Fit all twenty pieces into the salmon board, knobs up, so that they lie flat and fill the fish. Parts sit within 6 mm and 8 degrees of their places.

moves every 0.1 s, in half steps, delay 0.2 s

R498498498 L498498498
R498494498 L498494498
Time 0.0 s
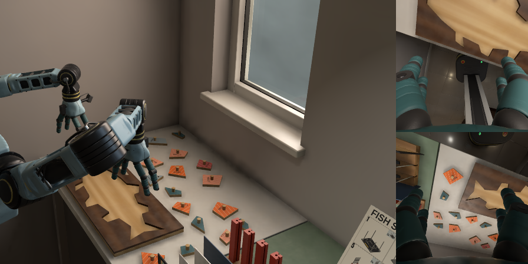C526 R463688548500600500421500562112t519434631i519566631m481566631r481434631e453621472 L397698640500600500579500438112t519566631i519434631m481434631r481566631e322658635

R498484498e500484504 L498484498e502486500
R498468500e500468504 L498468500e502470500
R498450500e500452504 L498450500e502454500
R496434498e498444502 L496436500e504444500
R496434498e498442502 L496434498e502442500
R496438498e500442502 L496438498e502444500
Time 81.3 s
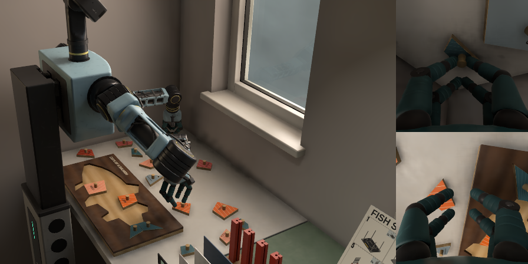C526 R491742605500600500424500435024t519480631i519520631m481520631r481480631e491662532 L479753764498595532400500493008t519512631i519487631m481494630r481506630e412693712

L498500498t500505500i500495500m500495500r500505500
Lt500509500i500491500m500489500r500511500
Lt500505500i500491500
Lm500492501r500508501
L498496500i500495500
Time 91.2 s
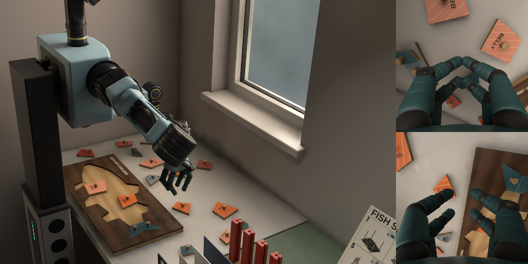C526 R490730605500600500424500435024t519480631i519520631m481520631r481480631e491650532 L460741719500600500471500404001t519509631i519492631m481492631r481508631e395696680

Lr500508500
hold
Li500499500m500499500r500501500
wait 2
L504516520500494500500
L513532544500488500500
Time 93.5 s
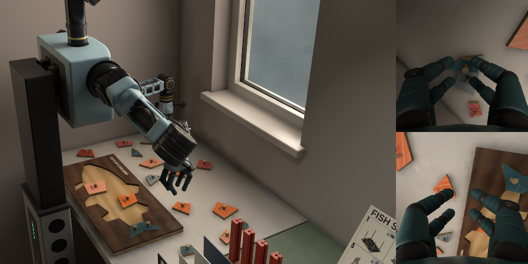C526 R490730605500600500424500435024t519480631i519520631m481520631r481480631e491650532 L473744752500600500505500400023t519520631i519480631m481480631r481520631e415684702

B501465501
B501460501
B500465500
B500479500
hold
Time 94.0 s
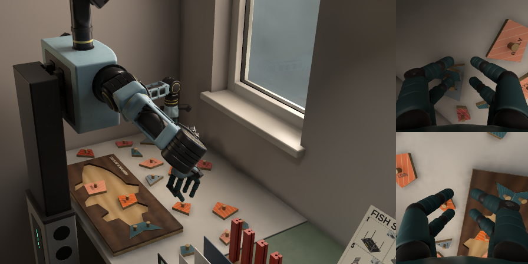C526 R500730591500600501424500435024t519480631i519520631m481520631r481480631e500650519 L482744739500600500505500400023t519520631i519480631m481480631r481520631e423684689

hold
hold
hold
hold
hold
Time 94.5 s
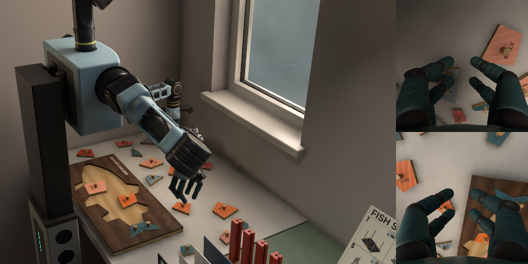C526 R499729592500600500424500435024t519480631i519520631m481520631r481480631e501650518 L481745740501600499505499400023t519520631i519480631m481480631r481520631e424684688

hold
hold
hold
hold
hold
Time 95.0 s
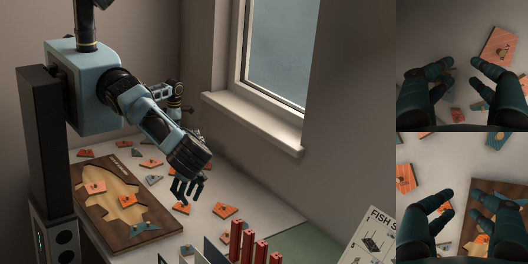C526 R500730591500600500424500435024t519480631i519520631m481520631r481480631e501650518 L482744738500600500505500400023t519520631i519480631m481480631r481520631e424684688

hold
L490498512
L480498528
L465498552
L455500569
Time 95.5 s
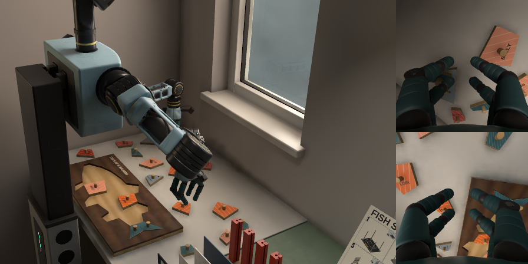C526 R500730591500600501424500435024t519480631i519520631m481520631r481480631e501650518 L481744740500600500505500400023t519520631i519480631m481480631r481520631e424684689

L447500579
L447500583
L451508575
L459516561
L469520544
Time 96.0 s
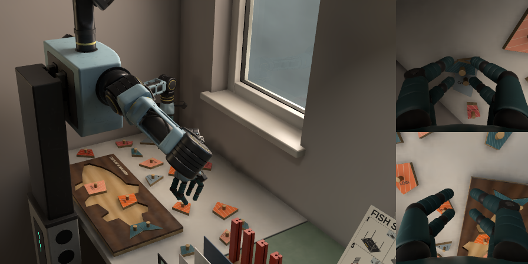C526 R500730591500600500424500435024t519480631i519520631m481520631r481480631e501650518 L472745754500600499505499400023t519520631i519480631m481480631r481520631e421681697

L478518528502500500500
L488510516
hold
hold
hold
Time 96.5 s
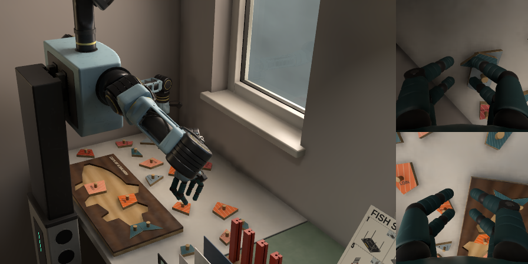C526 R500730591500600500424500435024t519480631i519520631m481520631r481480631e501650518 L468748760500600500505500400023t519520631i519480631m481480631r481520631e421678702

hold
L496486494500514500500
L496474488500532500500
L494472480500558500500
L494482474500576500500
L494492468500590500500
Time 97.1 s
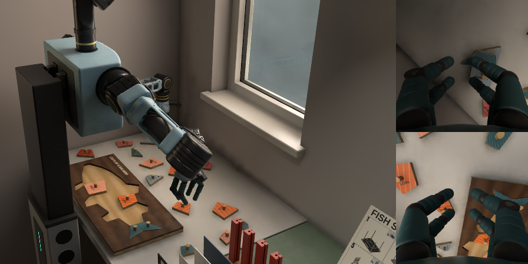C526 R500730591500600500424500435024t519480631i519520631m481520631r481480631e501650518 L468745759500600500491500400023t519520631i519480631m481480631r481520631e419680700

L496498468500594500500
L498498470498586500500
L498500474498570500500
L500498480498550500500
L500500486500534500500
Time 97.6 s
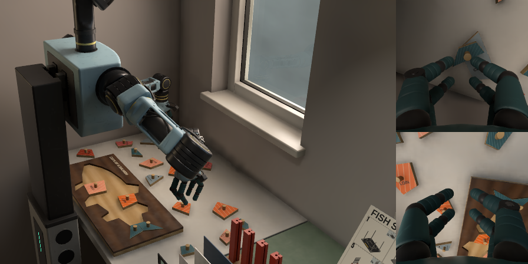C526 R500730591500600500424500435024t519480631i519520631m481520631r481480631e501650518 L467744754500600500438500422023t519520631i519480631m481480631r481520631e414684698

hold
hold
hold
hold
B500499500
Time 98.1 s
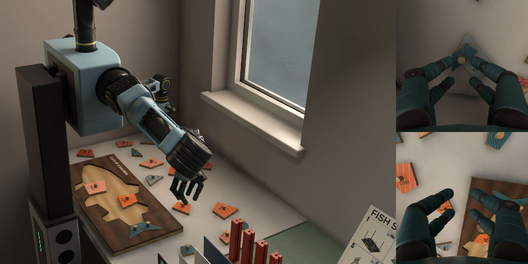C526 R500730591500600500424500435024t519480631i519520631m481520631r481480631e501650518 L468744752500600500427500432023t519520631i519480631m481480631r481520631e413685698

B500491500
B500477500
L500496494500500500500 B500464500
B500459500
B500464500
B500478500
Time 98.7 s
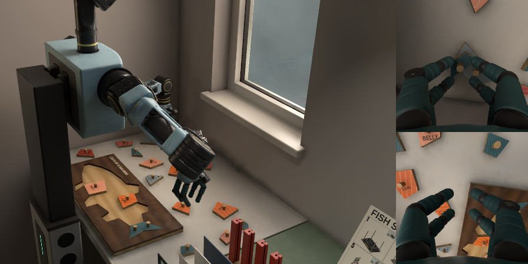C526 R505729583500600500424500435024t519480631i519520631m481520631r481480631e508650508 L473744744500600500427500432023t519520631i519480631m481480631r481520631e420685688

hold
hold
hold
hold
hold
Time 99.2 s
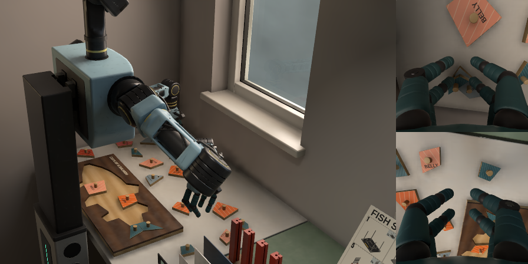C526 R509729577500600500424500435024t519480631i519520631m481520631r481480631e511651504 L477744738500600500427500432023t519520631i519480631m481480631r481520631e422685684

hold
hold
hold
hold
hold
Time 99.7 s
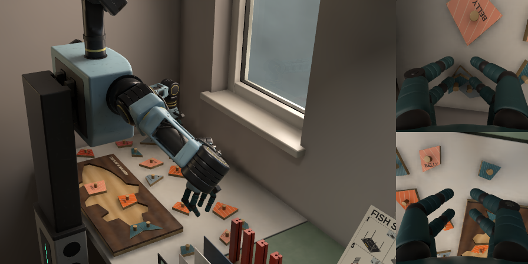C526 R510730576500600501424500435024t519480631i519520631m481520631r481480631e511650503 L478744736500600500427500432023t519520631i519480631m481480631r481520631e423685683

hold
hold
L492498508
L484498522
L472498540
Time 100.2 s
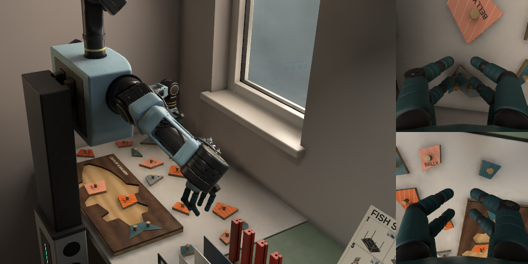C526 R510730576500600500424500435024t519480631i519520631m481520631r481480631e511650503 L477744737500600500427500432023t519520631i519480631m481480631r481520631e422685683

L463500552
L459498561
L457498563
L461500556
L467502546
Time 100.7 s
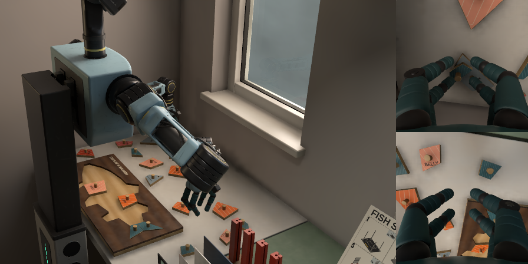C526 R510730576500600500424500435024t519480631i519520631m481520631r481480631e511650503 L472744745500600500427500432023t519520631i519480631m481480631r481520631e421681689

L474504532
L484502522
hold
hold
hold
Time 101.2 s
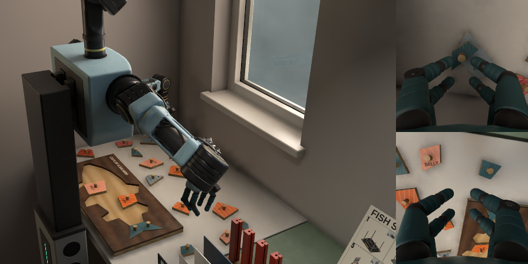C526 R510730576500600500424500435024t519480631i519520631m481520631r481480631e511650503 L467745753500600500427500432023t519520631i519480631m481480631r481520631e421678693

L498498500
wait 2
L496516498
L496532498
L496540498
L498536498t500495500i500504500m500504500r500495500
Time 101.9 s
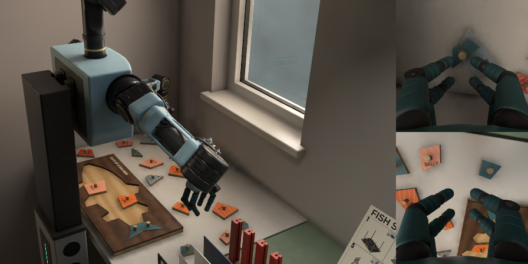C526 R510730576500600500424500435024t519480631i519520631m481520631r481480631e511650503 L466747754500600500427500432023t519520631i519480631m481480631r481520631e421678693

L498524498
Lt500495500i500504500m500504500
Lt500495500i500504500m500504500r500495500
Lt500495500i500504500m500504500r500495500
Lt500495500i500504500m500504500
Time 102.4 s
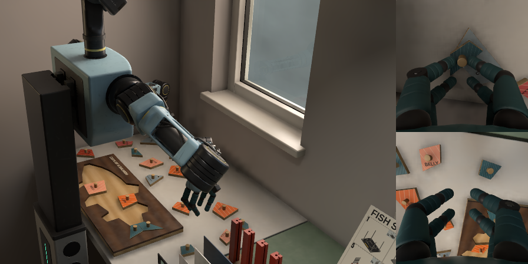C526 R510730576500600500424500435024t519480631i519520631m481520631r481480631e511650503 L466752754500600500427500432013t519514631i519485631m481484631r481515631e423677694

Lt500501500i500499500m500504500r500495500
Lt500501500m500504500r500495500
Lm500504500r500495500
Lm500504500r500495500
Lm500504500
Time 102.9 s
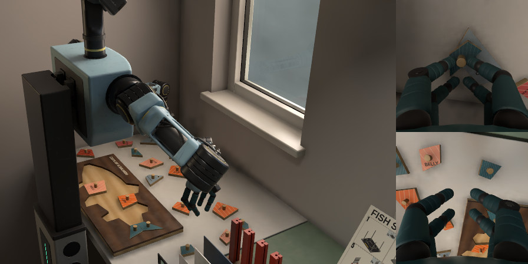C526 R510730576500600500424500435024t519480631i519520631m481520631r481480631e511650503 L466752754500600500427500432013t519513631i519484631m481490631r481508631e423677693

Lm500504500
Lt500497499i500503499m500502499r500498499
Lt500494498i500508498m500507497r500492497
Lt500494500i500505500m500504500r500498500
Lt500498499i500503499m500504498r500496498
Lt500496498i500507497m500508496r500492496
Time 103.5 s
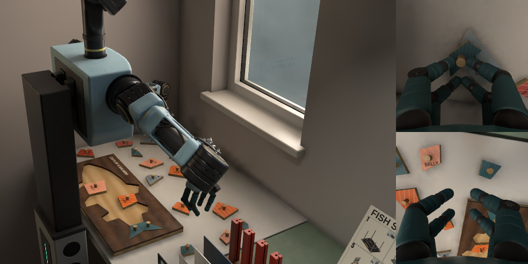C526 R510730576500600500424500435024t519480631i519520631m481520631r481480631e511650503 L466752754500600500427500432009t519511631i519486631m481493631r481505631e423677693

Lt500493496i500513494m500513493r500486493
L498494498
L498472498t500492497i500512495m500513494
L498450494
L498440478
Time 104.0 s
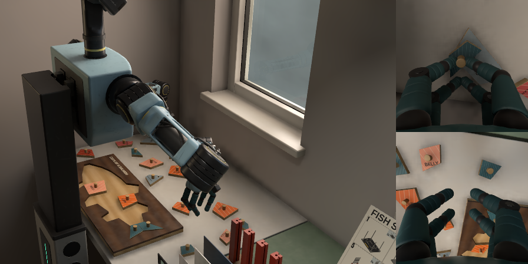C526 R510730576500600500424500435024t519480631i519520631m481520631r481480631e511650503 L466751754500600500427500432008t519510630i519487630m481493631r481505631e423677693

L493448456500498500500t500493497
L491466422500494500500
L489484392500490500500
L488494362498488502500
L486498340498486502500
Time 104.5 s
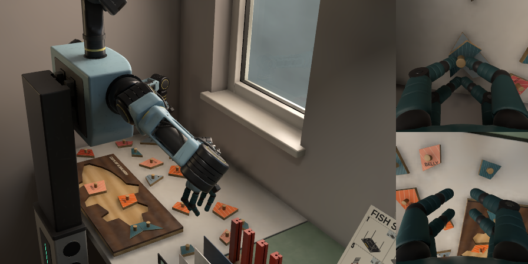C526 R510730576500600500424500435024t519480631i519520631m481520631r481480631e511650503 L466742747500600501428501431007t519510630i519487630m481493631r481505631e415685686

L484500328498486500500
L484502322498486500500
L484502320498486500500
L484500318496486500500
L484500318496484500500
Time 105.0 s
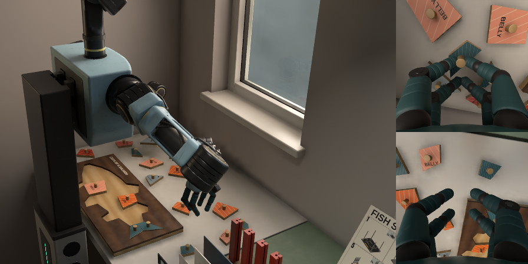C526 R510730576500600500424500435024t519480631i519520631m481520631r481480631e511650503 L464742716500600501434501425007t519510630i519487630m481493631r481505631e404696664

L484500320496484500500
L484500320498484500500
L484500320498484502500
L484500320498486500500
L484500320498486500500
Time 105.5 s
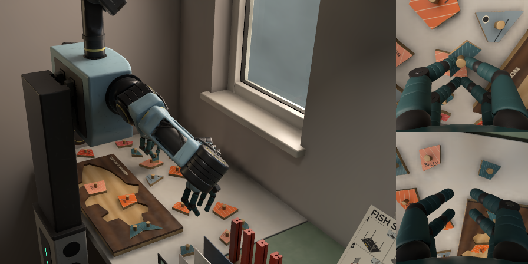C526 R510730576500600500424500435024t519480631i519520631m481520631r481480631e511650503 L461742681500600501442501419007t519510630i519487630m481493631r481505631e394697641

L486498322498486500500e449470423
L486498322498484500500e451470439
L486498322498486500500e453474457
L484500324498486500500e462478470
L484500338498488500500e472482478
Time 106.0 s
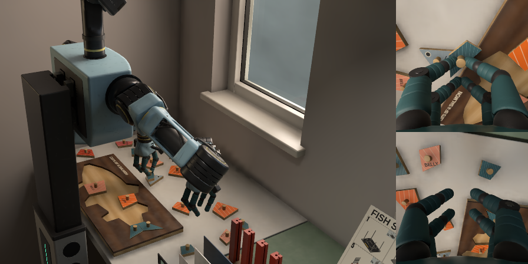C526 R510730576500600500424500435024t519480631i519520631m481520631r481480631e511650503 L459742646500600501450501413007t519510630i519487630m481493631r481505631e384691625

L484500360496488500500e482488488
L489502390e492494492
L491506418496494500500e498500500
L493522448498496500500e500502504
L496534470e500504506
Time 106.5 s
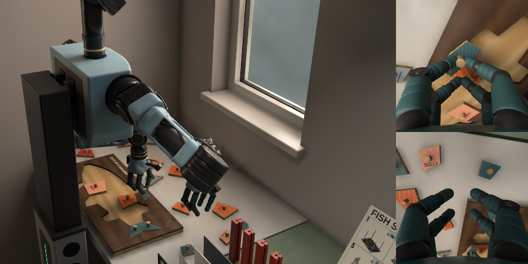C526 R510730576500600501424500435024t519480631i519520631m481520631r481480631e511650504 L457742617500600501457501410007t519510630i519487630m481493631r481505631e381689622

L496532486
hold
hold
hold
hold
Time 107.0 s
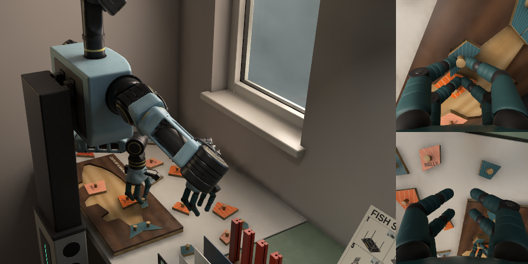C526 R510730576500600501424500435024t519480631i519520631m481520631r481480631e511650503 L456747612499600500459500409007t519510630i519487630m481493631r481505631e381690623

hold
hold
L498500502
L500500502
hold
hold
L498500502
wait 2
L498500500500508498500
L498500500500514498500
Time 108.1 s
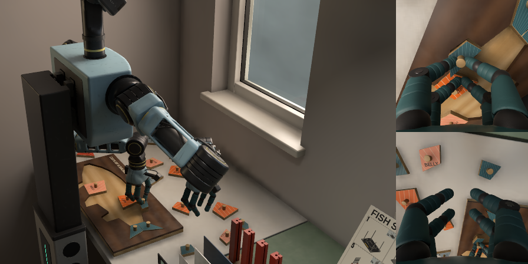C526 R510730576500600501424500435024t519480631i519520631m481520631r481480631e511650503 L456747612500600500459500409007t519510630i519487630m481493631r481505631e381690623

L498504500
L498510502500508500500
L498516502
L498522502
L498520502
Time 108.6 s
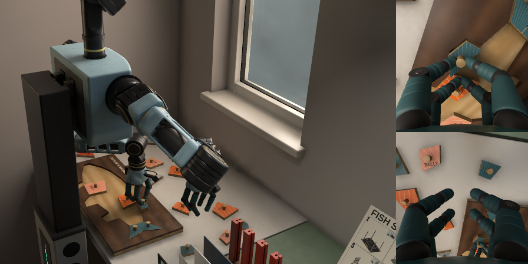C526 R510730576500600501424500435024t519480631i519520631m481520631r481480631e511650503 L456748612500600500453500412007t519510630i519487630m481493631r481505631e381690624

L498516502
hold
hold
hold
Lt500495498i500509496m500510495r500490495
